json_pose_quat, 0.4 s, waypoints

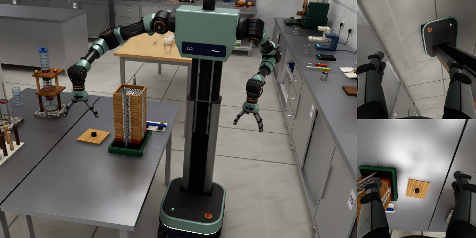R 358 -598 256, 0 0 -100, 20 -98 0, 126, tips 0 -82 142, 12 82 142, -12 82 142. L 124 280 207, 0 0 -100, -27 -96 0, 126, tips 0 75 145, 12 -74 147, -12 -74 147. Base. Camera 1856 207 1085, -88 -16 -45, -20 98 4
{"right": {"position": [0.358, -0.598, 0.256], "rotation": [0.002, 0.995, 0.099, 0.001], "gripper": 0.126, "thumb": [0.000, -0.082, 0.142], "index": [0.012, 0.082, 0.142], "middle": [-0.012, 0.082, 0.142]}, "left": {"position": [0.124, 0.280, 0.207], "rotation": [0.001, -0.991, 0.137, 0.001], "gripper": 0.126, "thumb": [0.000, 0.075, 0.145], "index": [0.012, -0.074, 0.147], "middle": [-0.012, -0.074, 0.147]}, "base": [0.000, 0.000, 0.000]}

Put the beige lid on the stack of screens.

{"right": {"position": [0.283, -0.610, 0.187], "rotation": [0.001, 0.999, 0.050, 0.001], "gripper": 0.117, "thumb": [0.000, -0.070, 0.145], "index": [0.012, 0.062, 0.147], "middle": [-0.012, 0.063, 0.146]}, "left": {"position": [0.123, 0.280, 0.208]}}
